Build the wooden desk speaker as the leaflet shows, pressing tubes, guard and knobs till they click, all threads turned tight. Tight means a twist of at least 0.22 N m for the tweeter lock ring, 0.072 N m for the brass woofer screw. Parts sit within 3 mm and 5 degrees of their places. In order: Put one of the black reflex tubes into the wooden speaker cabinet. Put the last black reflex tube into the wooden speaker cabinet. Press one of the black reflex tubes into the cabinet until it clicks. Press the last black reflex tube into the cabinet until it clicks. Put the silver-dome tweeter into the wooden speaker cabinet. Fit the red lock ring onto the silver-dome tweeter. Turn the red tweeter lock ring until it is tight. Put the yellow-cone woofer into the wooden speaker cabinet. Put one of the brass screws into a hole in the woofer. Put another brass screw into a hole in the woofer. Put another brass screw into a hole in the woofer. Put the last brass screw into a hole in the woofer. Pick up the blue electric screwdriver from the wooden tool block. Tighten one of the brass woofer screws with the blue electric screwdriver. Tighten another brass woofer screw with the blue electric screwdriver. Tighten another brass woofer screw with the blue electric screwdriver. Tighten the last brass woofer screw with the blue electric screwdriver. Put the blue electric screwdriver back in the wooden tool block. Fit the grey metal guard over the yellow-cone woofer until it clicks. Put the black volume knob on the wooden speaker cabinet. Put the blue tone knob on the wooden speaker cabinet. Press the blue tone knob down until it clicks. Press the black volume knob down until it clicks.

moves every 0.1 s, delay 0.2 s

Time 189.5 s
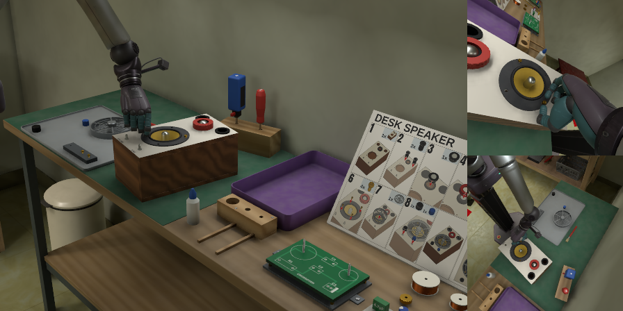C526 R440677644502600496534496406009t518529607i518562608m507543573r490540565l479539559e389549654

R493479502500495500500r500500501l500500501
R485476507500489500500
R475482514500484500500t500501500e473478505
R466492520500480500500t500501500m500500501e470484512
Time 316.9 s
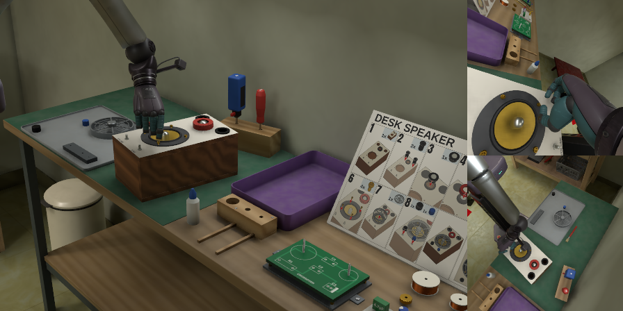C526 R451670627501600496527496404008t518530607i518563608m506544573r490541565l478539559e401545629

hold
Rt500500501i500501502m500500501
Rt500493509i499510511m500501512
Rt501478517i501525517m499510532
Rt501465515i504536513m498539547
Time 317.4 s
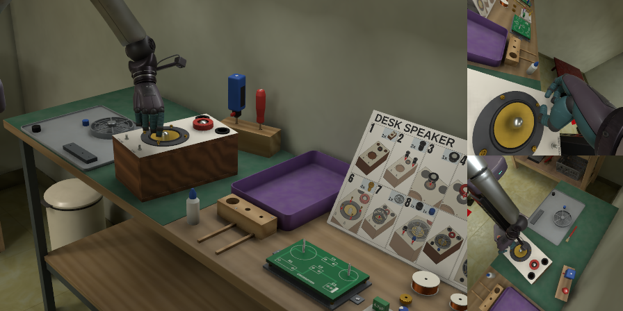C526 R451669627501600496527496404008t518530607i518564609m506543574r490541566l478539559e401545628

Rt500468508i504529505m500561538
Rt497477500i505514500m501547519
Ri504507499m502528503
Rm501510499
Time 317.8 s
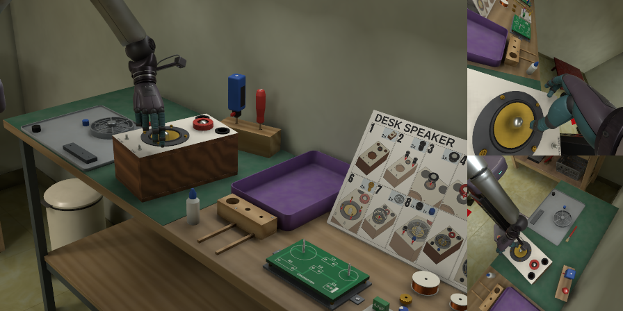C526 R451669627501600496527496404085t518495624i521601625m505589625r490541566l478539559e401545628

hold
hold
Rm500501500
hold
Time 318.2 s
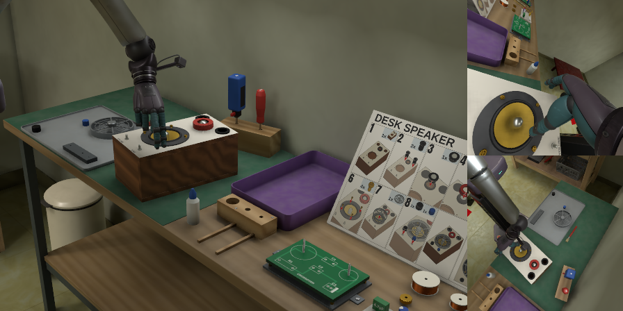C526 R451669627501600496527496404096t515488623i524606624m506606625r490541566l478539559e401545628

R501496501501499498500t500517501i500488501m500487500
R503490506504497494500m500487500
R507485513507495489500t500515501i500487500m500488500
R512484521509493486500i500496500m500495500
R516487526511493484500i500495500m500495500
R519490530511492483500t499502500i500499500m500499500
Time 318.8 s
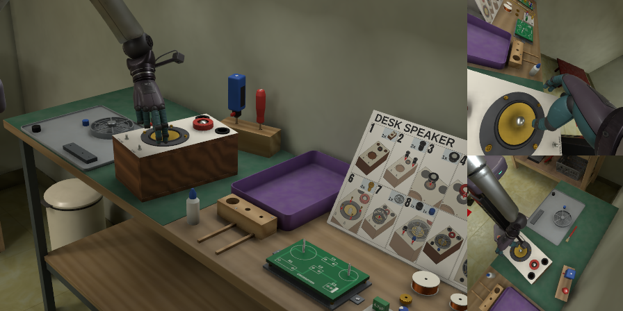C526 R452667629507600500530498404074t516504624i524593625m506594625r490541566l478539559e398542628

R519492530512492483500t500502500r500500499
R519494531512492483500t499500500i500498500m500497500r500499500
R519495530512492483500t500501500i500499500m500498500r500500499
R520496531511492483500
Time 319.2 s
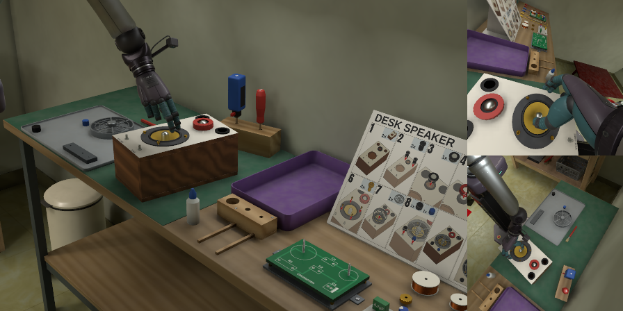C526 R459663640525596514539503408069t515507624i524590625m506591625r490541566l478539559e394538632

R520496531511492482500t500499500i500499500m500499500r500500501
R520496531512492482500t500499500r500500501
R520497531512492483500
R520497531512492483500i500499500
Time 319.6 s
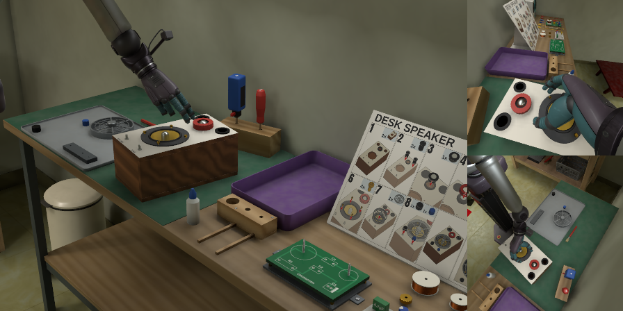C526 R466661650540587528547507412066t515507624i524589625m506589625r490541565l478539559e392540638

R521497531512492483500
R521497531512492482500
R521497531513492483500
R521497532513491482500
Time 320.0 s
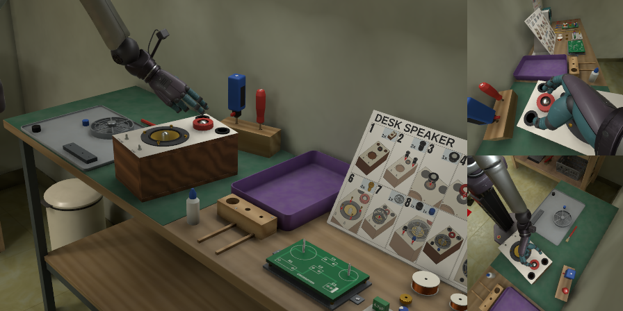C526 R475660663554570546558508419066t515506624i524587625m506588625r490540566l478539559e394545642

R521497532512491483500
R521497531512492482500
R521497531512492483500
R520498528511493484500
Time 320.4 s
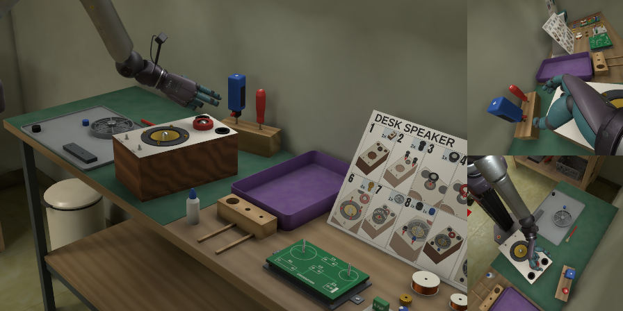C526 R482659674561553559567507426066t515506624i524587625m506588625r490540566l478539559e401554642

R517498524509494486500
R512498518507495489500
R508498512505497493500
hold
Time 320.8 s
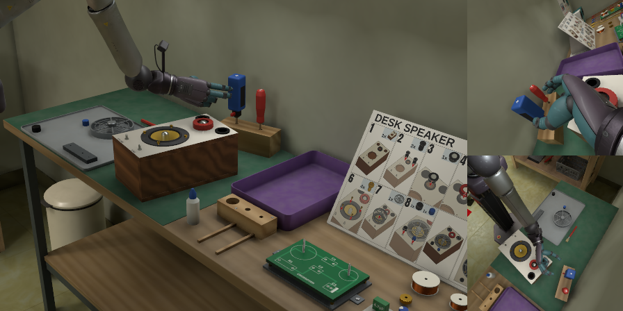C526 R490657686563530572575502433066t515506624i524587625m506588625r490540566l478539559e406565644

hold
hold
hold
hold
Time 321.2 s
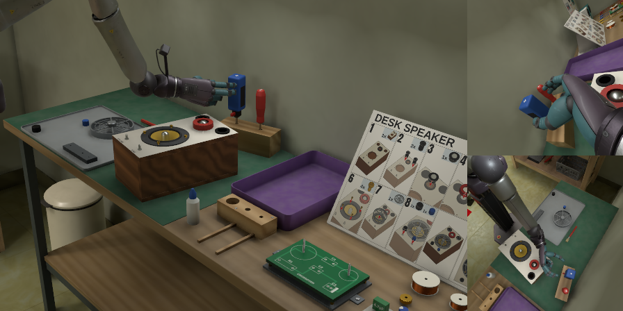C526 R492656690563523574576500436066t515506624i524587625m506588625r490540566l478539559e407569645

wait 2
R508503504500495500500
R516506509500490500500
R523507514500488500500
R523506518500490500500
R519503520500494500500
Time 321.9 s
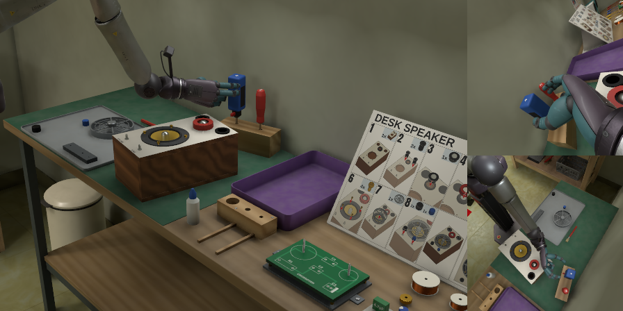C526 R494657691559523577579500439066t515506624i524587625m506588625r490540566l478539559e409571644

R514501520
R508499514
hold
hold
